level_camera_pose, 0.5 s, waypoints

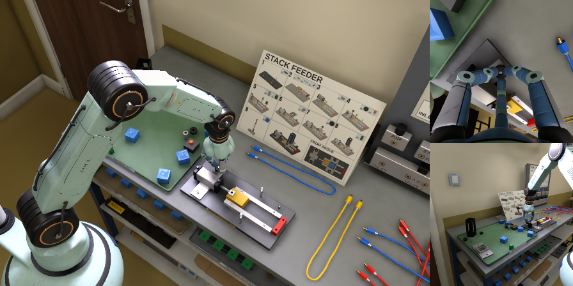R 7 1152 782, 1 100 0, 96 -1 -30, 16, tips 0 -15 146, 14 6 146, -15 9 149. Base. Camera 2104, 0 80 60, 100 1 0
R502788445501600500596499470016t500500500i500500500m500500500 B500500500

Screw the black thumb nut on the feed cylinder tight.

R502789445501600500509500400016t500499502i499503501m499497498
